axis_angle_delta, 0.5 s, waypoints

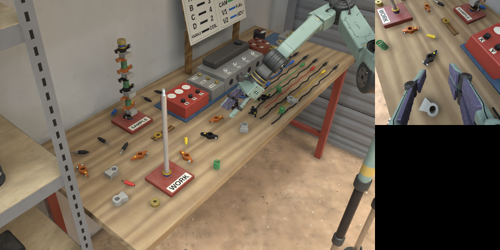R 606 296 823, 27 58 -77, 93 -35 6, 46. Base. Camera -232 1190 1674, 62 -50 -61, -63 -78 0

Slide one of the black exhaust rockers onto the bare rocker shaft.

position: 4.6 -19.0 -1.0; rotation: 0.04 -0.07 -1.00 2.5
